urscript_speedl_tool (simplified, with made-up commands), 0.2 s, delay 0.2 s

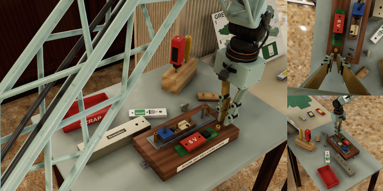R 274 695 746, -2 100 -1, -56 0 83, 14. Base. Camera 778, 0 63 78, 100 0 0

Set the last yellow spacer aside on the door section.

speedl(in_tool([0.000, 0.000, 0.000, 0.00, 0.00, 0.00]), a=5)
rq_move(240)
set_base([0.000, 0.000, 0.00])
